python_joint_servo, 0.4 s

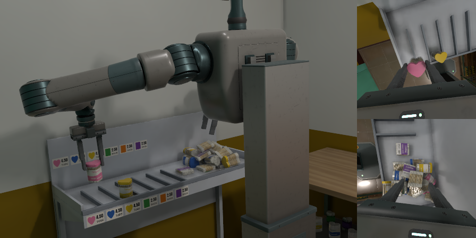R joints 94 55 -116 109 -97 53 -21, 597 -295 180, 17 19 -97, 96 -26 12, 84. L joints 66 69 -82 118 -103 77 42, 495 377 167, 4 -7 -100, -13 -99 6, 60. Torso joints 921. Base. Camera -991 999 630, 80 -56 -19, -58 -81 -5
right.servo_j([1.647, 0.964, -2.030, 1.894, -1.693, 0.923, -0.369])
right.gripper.move(0.084)
left.servo_j([1.153, 1.197, -1.430, 2.055, -1.806, 1.344, 0.729])
left.gripper.move(0.060)
torso.move(0.921)
base.move(0.000, 0.000, 0.000)

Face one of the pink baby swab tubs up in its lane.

left.servo_j([1.149, 1.232, -1.430, 2.020, -1.812, 1.400, 0.799])
left.gripper.move(0.059)
